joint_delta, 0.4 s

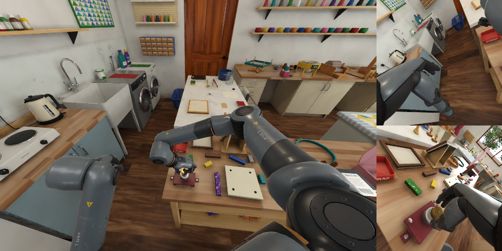R joints 75 42 -93 88 -108 100 -21, 476 -153 92, -1 0 -100, -9 -100 0, 43, tips 17 17 123, 26 77 125, 6 76 124, -13 40 67. L joints 8 7 -23 131 -7 -102 24, 485 140 225, 0 0 -100, -100 0 0, 96, tips 17 13 122, 29 -106 123, 6 -107 125, -18 -107 121. Torso joints 724. Base. Camera 129 -32 690, 72 -30 -63, -38 -92 0

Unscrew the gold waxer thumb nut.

R439477564305736533836500t500499500i500500500r500500500 L502499500501500497500500 T499 B500500500
